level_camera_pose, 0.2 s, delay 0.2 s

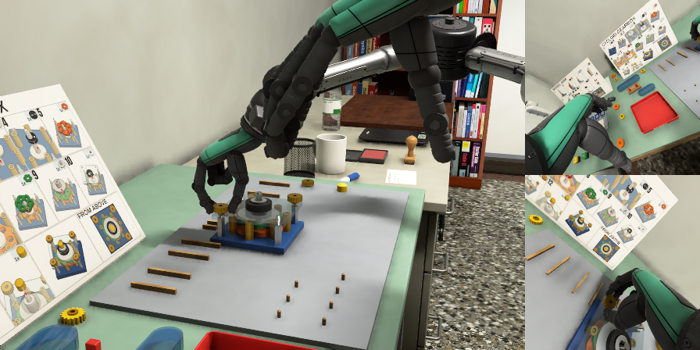R -66 332 946, 1 100 0, -97 1 24, 19, tips 14 30 124, 24 64 125, 6 64 125, -10 40 65, -21 39 59. L 74 102 435, 0 100 0, 98 0 -22, 96, tips 15 12 123, 21 -106 124, 4 -106 125, -13 -107 122, -28 -104 102. Base. Camera 408, 0 28 96, 100 -1 0
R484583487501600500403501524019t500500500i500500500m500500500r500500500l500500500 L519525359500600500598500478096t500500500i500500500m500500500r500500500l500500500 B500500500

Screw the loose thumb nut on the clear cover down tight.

R483583486500600500456500590002t504532487i497482494m499483493r500500496l501501496 L518525359500600500598500478096
